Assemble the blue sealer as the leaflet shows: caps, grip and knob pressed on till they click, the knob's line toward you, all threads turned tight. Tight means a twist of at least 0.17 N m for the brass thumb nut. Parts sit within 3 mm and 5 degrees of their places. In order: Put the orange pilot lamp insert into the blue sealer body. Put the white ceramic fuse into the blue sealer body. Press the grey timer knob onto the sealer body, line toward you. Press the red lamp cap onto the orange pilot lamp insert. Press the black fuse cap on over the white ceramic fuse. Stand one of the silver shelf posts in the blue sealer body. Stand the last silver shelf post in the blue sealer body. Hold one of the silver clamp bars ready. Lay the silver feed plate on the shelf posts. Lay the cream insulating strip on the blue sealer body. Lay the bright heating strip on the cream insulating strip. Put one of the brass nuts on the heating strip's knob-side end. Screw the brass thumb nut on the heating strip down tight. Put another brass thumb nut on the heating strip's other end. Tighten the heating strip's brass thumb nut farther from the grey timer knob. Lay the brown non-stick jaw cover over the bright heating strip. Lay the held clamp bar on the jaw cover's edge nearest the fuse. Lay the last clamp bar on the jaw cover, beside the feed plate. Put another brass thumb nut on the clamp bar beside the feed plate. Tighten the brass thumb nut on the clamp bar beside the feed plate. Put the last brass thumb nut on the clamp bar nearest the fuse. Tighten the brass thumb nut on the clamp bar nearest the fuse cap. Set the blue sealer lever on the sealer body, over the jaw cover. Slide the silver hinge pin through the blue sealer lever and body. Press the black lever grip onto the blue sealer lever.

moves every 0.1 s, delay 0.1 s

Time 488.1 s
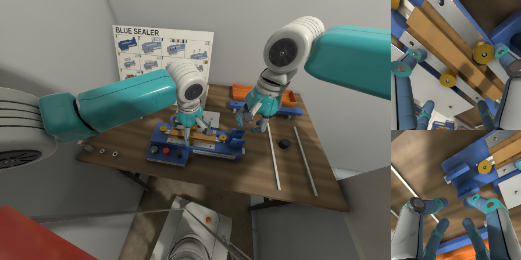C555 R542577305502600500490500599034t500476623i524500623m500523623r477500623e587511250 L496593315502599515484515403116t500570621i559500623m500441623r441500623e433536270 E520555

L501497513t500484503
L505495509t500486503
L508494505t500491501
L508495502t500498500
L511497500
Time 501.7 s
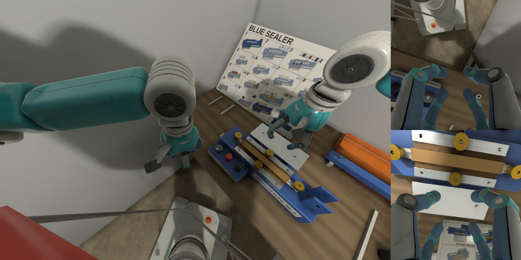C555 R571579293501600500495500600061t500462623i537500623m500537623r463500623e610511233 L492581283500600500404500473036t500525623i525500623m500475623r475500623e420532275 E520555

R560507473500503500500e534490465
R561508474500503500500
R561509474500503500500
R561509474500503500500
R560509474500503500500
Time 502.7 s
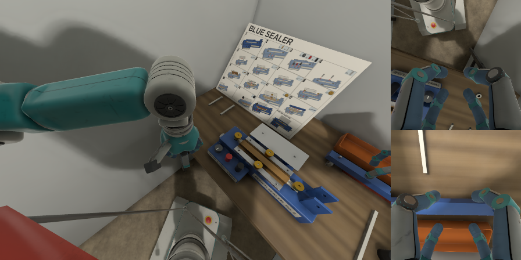C555 R635592267500600500507500600062t500462623i538500623m500538623r462500623e630502204 L492581283500600500404500473036t500525623i525500623m500475623r475500623e420532275 E520555

R528506487500502500500
R514503493
hold
R500499500
hold
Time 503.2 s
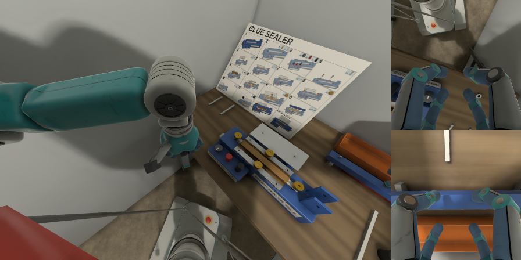C555 R642594264500600500509500600062t500462623i538500623m500538623r462500623e630503203 L492581283500600500404500473036t500525623i525500623m500475623r475500623e420532275 E520555

R500500500
R500505500500499499500
R500512500
R499517500
R500519499
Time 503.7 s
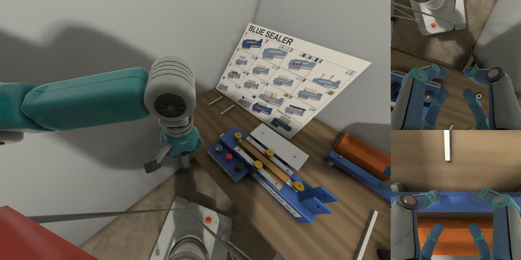C555 R642598264500600500508500600062t500462623i538500623m500538623r462500623e629504204 L492581283500600500404500473036t500525623i525500623m500475623r475500623e420532275 E520555

R500516499
R500512499
hold
R500501500
hold
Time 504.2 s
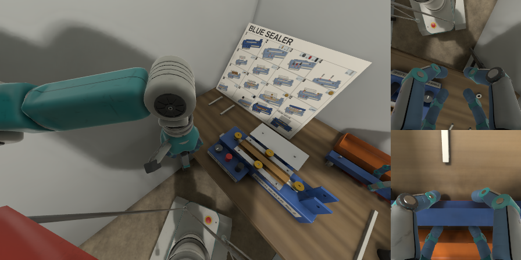C555 R643604264500600500508500600062t500462623i538500623m500538623r462500623e626509207 L492581283500600500404500473036t500525623i525500623m500475623r475500623e420532275 E520555

hold
Rt500505500i495500500m500495500r504500500
Rr505500500
Rt500505500i495500500m500494500r505500500
Rt500506500i494500500m500494500r505500500
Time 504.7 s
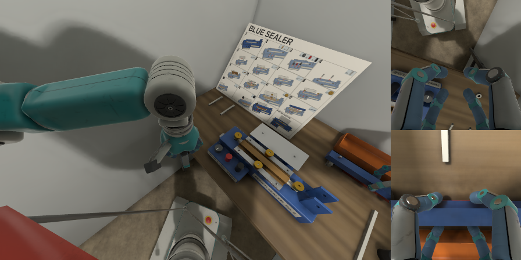C555 R643604264500600500508500600054t500466623i534500623m500534623r466500623e625509207 L492581283500600500404500473036t500525623i525500623m500475623r475500623e420532275 E520555

Rt500506500i494500500m500494500r505500500
Rt500506500i494500500m500494500r505500500
Rt500500499i494500500m500494500r505500500
Ri499500499m500499499r502500500
Rt500511496i486500494m500485494r513500495
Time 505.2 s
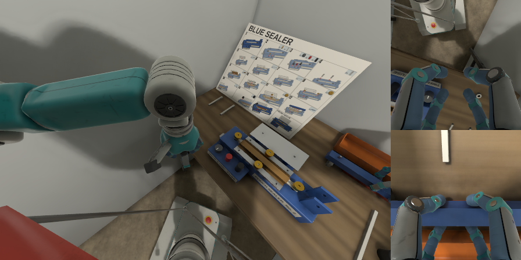C555 R643604264500600500508500600044t500470623i529500624m500528624r471500623e626509207 L492581283500600500404500473036t500525623i525500623m500475623r475500623e420532275 E520555

Rt500521492i473500487m500473487r525500488
Rt500527487i465500480m500465480r533500481
Rt500525488r532500482
Ri467500481
hold
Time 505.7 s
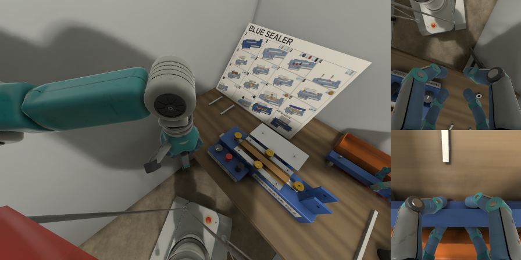C555 R643605264500600500508500600038t500474622i526500622m500526623r474500622e625509207 L492581283500600500404500473036t500525623i525500623m500475623r475500623e420532275 E520555

hold
hold
hold
R500497500
hold
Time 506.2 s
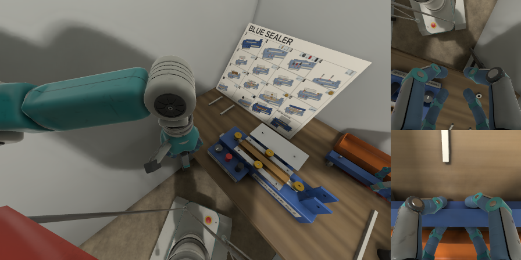C555 R643605264500600500508500600038t500474622i526500622m500526623r474500622e625509207 L492581283500600500404500473036t500525623i525500623m500475623r475500623e420532275 E520555

R500497500
hold
hold
R499488500
R498478502e511486495
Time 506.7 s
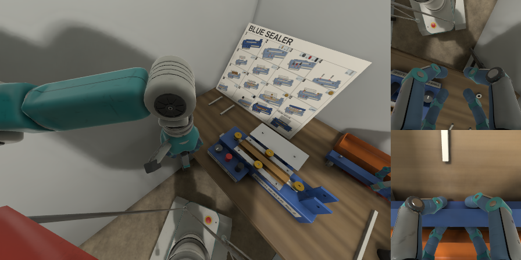C555 R643604264500600500508500600038t500474622i526500622m500526623r474500622e625509207 L492581283500600500404500473036t500525623i525500623m500475623r475500623e420532275 E520555

R496469508
R490462514
R478459521
R467459524
R457464525
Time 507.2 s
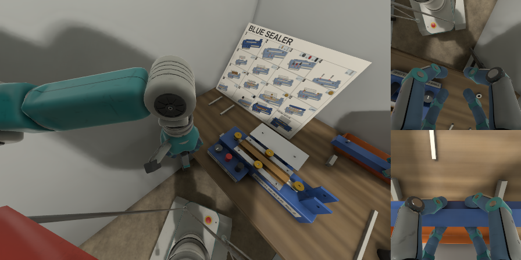C555 R634584273501600500508500600038t500474622i526500622m500526623r474500622e631499207 L492581283500600500404500473036t500525623i525500623m500475623r475500623e420532275 E520555

R451471524
R446478522499500500500
R443482520
R440487517500501500500
R440491515
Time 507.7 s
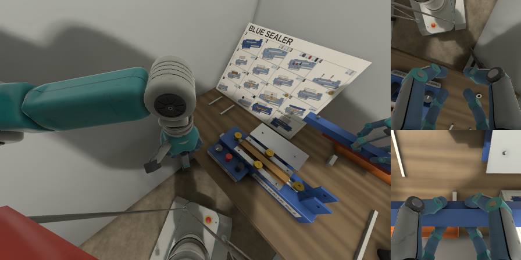C555 R608574283501600499508501600038t500474622i526500622m500526623r474500622e629500215 L492581283500600500404500473036t500525623i525500623m500475623r475500623e420532275 E520555

R439495512
R438498509e478513526
R437502504e475514524
R439505500e472516520
R444508494e473517514
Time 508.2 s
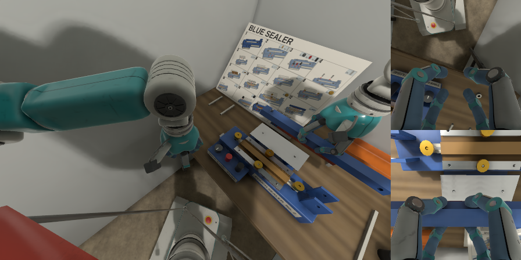C555 R572574288501600499509501600038t500474622i526500622m500526623r474500622e614509230 L492581283500600500404500472036t500525623i525500623m500475623r475500623e420532275 E520555

R452510489e477517509
R464510486e483514503
R477508488
R489504492
hold
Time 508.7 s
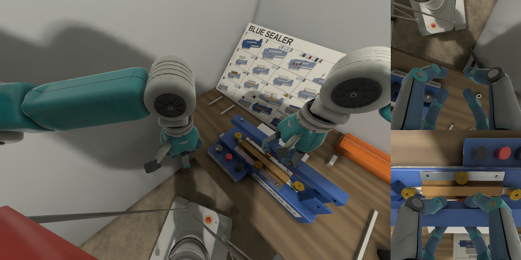C555 R555579282501600499509500600038t500474622i526500622m500526623r474500622e606516232 L492581283500600500404500473036t500525623i525500623m500475623r475500623e420532275 E520555

hold
hold
hold
R500498499500501500500
hold
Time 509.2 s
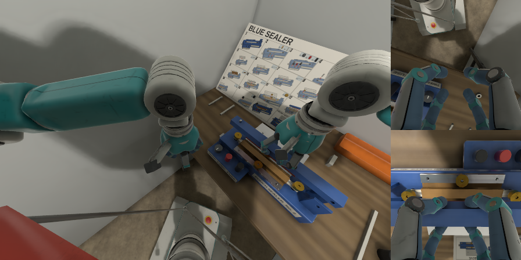C555 R555579282501600499509501600038t500474622i526500622m500526623r474500622e606516232 L492581283500600500404500473036t500525623i525500623m500475623r475500623e420532275 E520555

hold
hold
R499499499
R499500498
R499502498
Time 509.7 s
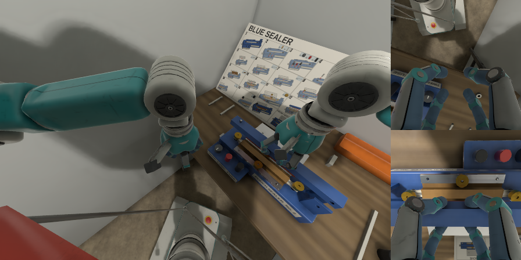C555 R555580282501600499509501600038t500474622i526500622m500526623r474500622e606516232 L492581283500600500404500473036t500525623i525500623m500475623r475500623e420532275 E520555

R499502499
R500502499
R500502499
R500503499
R499504500
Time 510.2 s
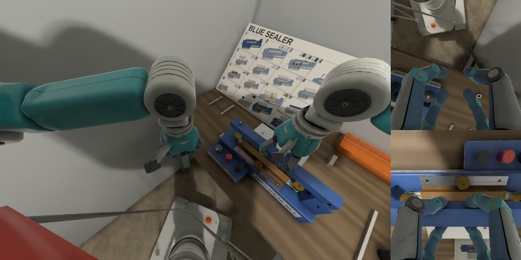C555 R555582282501600499510501600038t500474622i526500622m500526623r474500622e605517231 L492581283500600500404500473036t500525623i525500623m500475623r475500623e420532275 E520555

R500504500
R500503499
R500504499501500501500
R500505499
R500497499500500500500
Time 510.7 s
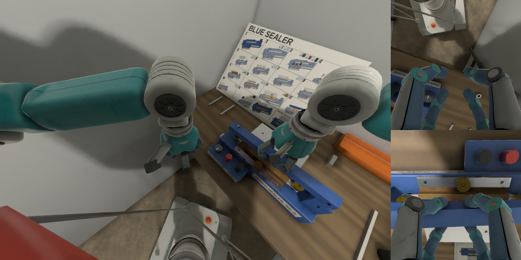C555 R555585282501600499509501600038t500474622i526500623m500526623r474500622e604518231 L492581283500600500404500473036t500525623i525500623m500475623r475500623e420532275 E520555

R500494499501500500500t500523489m501466479
hold
hold
hold
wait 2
R499500500501500501500
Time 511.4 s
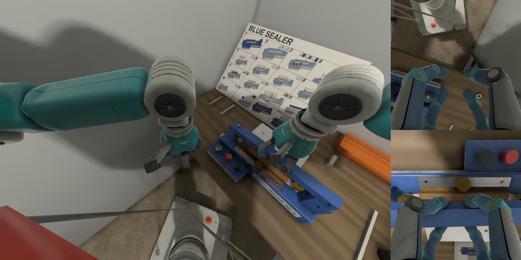C555 R555584282501600499509501600038t500474622i526500622m500526623r474500622e605517231 L492581283500600500404500473036t500525623i525500623m500475623r475500623e420532275 E520555

R499502500
R499503500
R500503499
R500504499
R500505499
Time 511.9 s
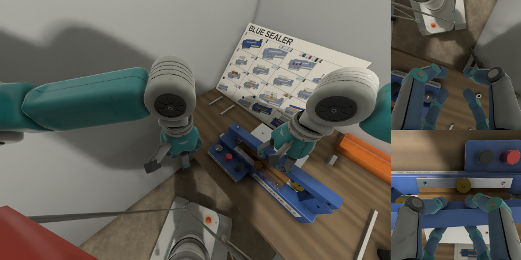C555 R555585282501600498509501600038t500474622i526500623m500526623r474500622e604518231 L492581283500600500404500473036t500525623i525500623m500475623r475500623e420532275 E520555

R500505499
R500498499500500500500
R500498499501500501500
R500499500502500501500
hold
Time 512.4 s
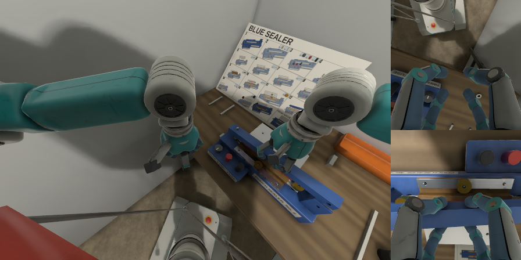C555 R555586282501600498509502600038t500474622i526500623m500526623r474500622e604518231 L492581283500600500404500473036t500525623i525500623m500475623r475500623e420532275 E520555

hold
hold
R500497500502500501500
R500495500
R500495500
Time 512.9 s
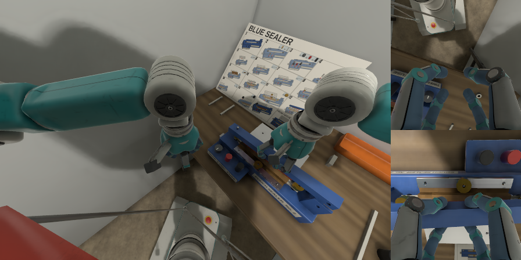C555 R555585282501600498509501600038t500474622i526500622m500526623r474500622e604518231 L492581283500600500404500473036t500525623i525500623m500475623r475500623e420532275 E520555

R500495501501499501500
hold
hold
hold
R500498499501500501500
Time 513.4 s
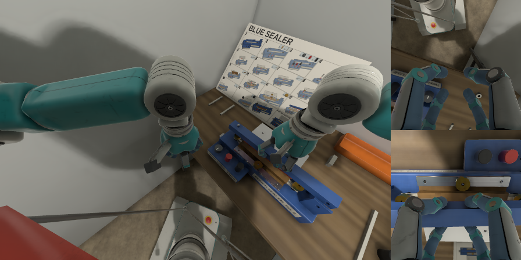C555 R555584282501600499509501600038t500474622i526500622m500526623r474500622e604517231 L492581283500600500404500473036t500525623i525500623m500475623r475500623e420532275 E520555

R500498499502500501500
R499498499503500501500
R499499499503500502500
R499500500
R500501500501500501500
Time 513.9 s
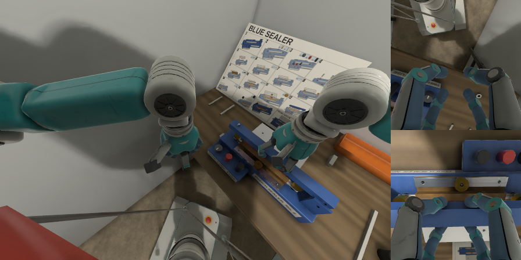C555 R555584282498600503509497600038t500474622i526500622m500526623r474500622e606518229 L492581283500600500404500473036t500525623i525500623m500475623r475500623e420532275 E520555

R500502500
R500503499
R499504499
R499504499
R500504499
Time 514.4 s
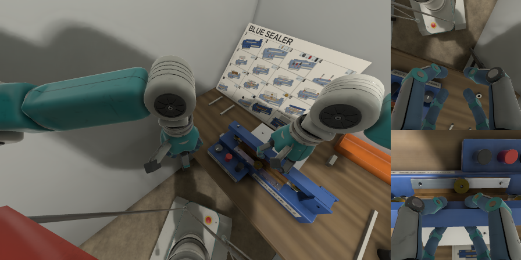C555 R555587282497600503509497600038t500474622i526500622m500526623r474500622e605519228 L492581283500600500404500473036t500525623i525500623m500475623r475500623e420532275 E520555

R500503499
R499503499
R499501500
R500498499
hold
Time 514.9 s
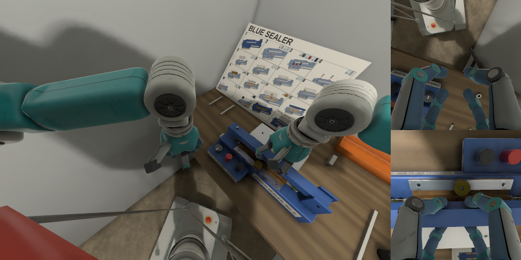C555 R555589282498600503509497600038t500474622i526500622m500526623r474500622e604519228 L492581283500600500404500473036t500525623i525500623m500475623r475500623e420532275 E520555

hold
hold
hold
hold
R499498500t500519492i473500486m501471484r526500487
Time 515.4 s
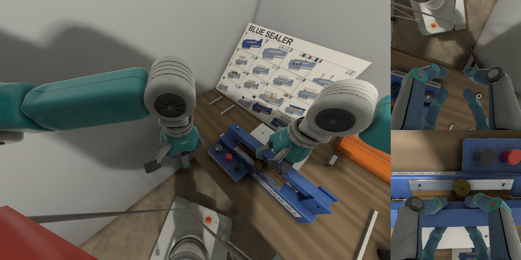C555 R555589282498600503509497600038t500474622i526500622m500526623r474500622e605519228 L492581283500600500404500473036t500525623i525500623m500475623r475500623e420532275 E520555

Rt500507498i489500497m500488496r511500497
Rt500499500i501500500m500501500r499500500
Rt500498500i502500500m500502500r498500500
Rt500497500i503500500m500503500r497500500
Rt500497500i503500500m500503500r497500500
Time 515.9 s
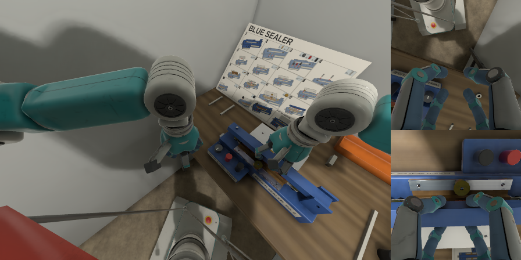C555 R555588282498600503509497600045t500471623i529500623m500529623r471500622e604519228 L492581283500600500404500473036t500525623i525500623m500475623r475500623e420532275 E520555

Rt500492500i509500500m500509500r491500501
Rt500492500i509500500
Rt500495500i506500500m500506500r495500500
R500497499i502500500m500502500r498500500 Lt500496500i496500500m500504500r505500500
R500488499 Lt500496499i494500498m500506498r507500498
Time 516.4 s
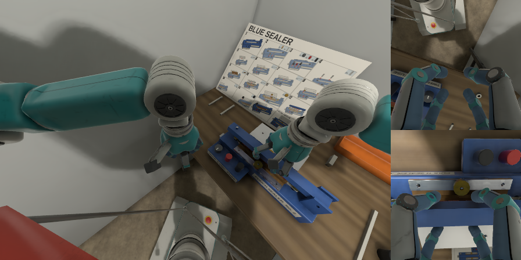C555 R555588282497600503509497600061t500463623i538500623m500538623r463500623e605519228 L492581283500600500404500473035t500524623i524500623m500476623r476500623e420532275 E520555

R500478499 Lt500487495i481500492m500519492r519500491
R497467497499500499500 Lt500498499i497500499m500504499r504500498
R493462495 Lt500492497i489500495m500512495r512500495
R487467493498500498500 Lt500506503i507500504m500493504r492500504
R484478492497500498500 Lt500498500i497500500m500503500r502500500
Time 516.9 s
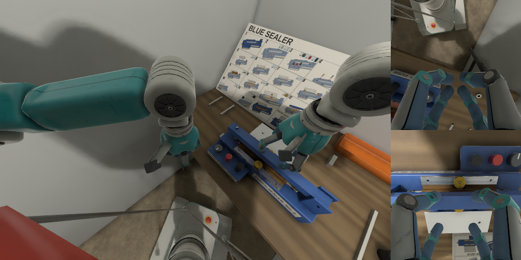C555 R552573280499600502509498600061t500463623i538500623m500537623r463500623e607516231 L492581283500600500404500473013t500515620i512500619m500488619r489500619e420532275 E520555

R488489494 Lt500505503i508500504m500491504r491500504
hold
Lm500494502
hold
hold
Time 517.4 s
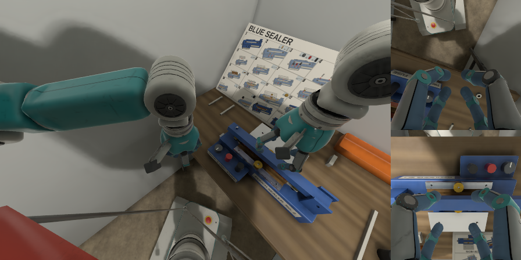C555 R549570279500600500509500600061t500463623i538500623m500537623r463500623e605516233 L492581283500600500404500473026t500520623i519500623m500480623r481500623e420532275 E520555

L501499504501498500500
L503498516502493499500
L504497531504486499500e507502498
L503497545505479499500e511503496
L500497553505474499500e513503497
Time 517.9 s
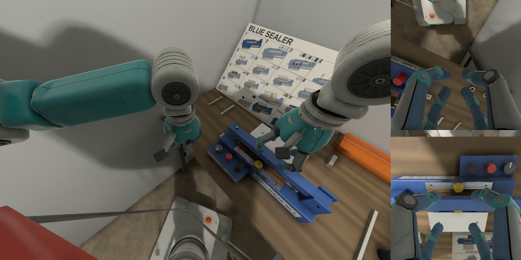C555 R549570279500600500509500600061t500463623i538500623m500537623r463500623e605516232 L493580296501600505411503455026t500520623i520500623m500480623r480500623e423533275 E520555

L494498558505470499500e514503497
L486500556504468499500e514503496
L480504550503467500500e514502496
L476507540501470501500e513502496
L476508529499475501500e511502496
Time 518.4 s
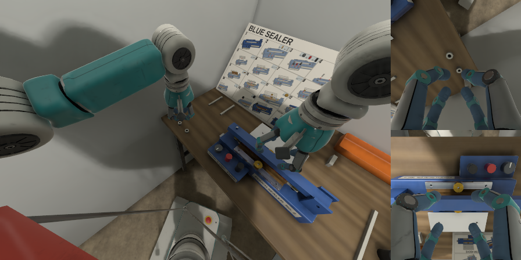C555 R549570279500600500509500600061t500463623i538500623m500537623r463500623e605516232 L485582324497600509450507414026t500520623i520500623m500480623r480500623e431534273 E520555

L480508519499480501500e508502496
L486506510499487501500e506501497
L493502504499494500500
L498499500500498500500
hold
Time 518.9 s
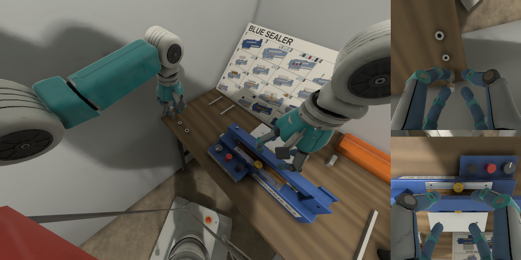C555 R549570279500600500509500600061t500463623i538500623m500537623r463500623e605516232 L479585330495600506469504405026t500520623i520500623m500480623r480500623e434534272 E520555

L500499499
hold
L498499505501497500500
L496501516502490500500
L495502523502486500500
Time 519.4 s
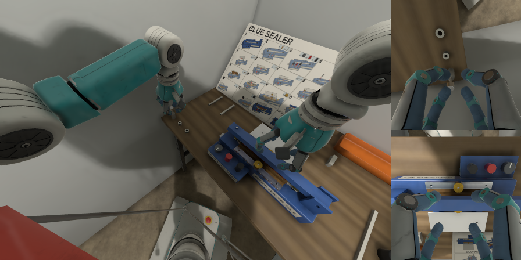C555 R549570279500600500509500600061t500463623i538500623m500537623r463500623e605516233 L478585331494600507473505404026t500520623i520500623m500480623r480500623e434534272 E520555

L494502523502486500500
L495501516502489500500
R499498499
L500498501
hold
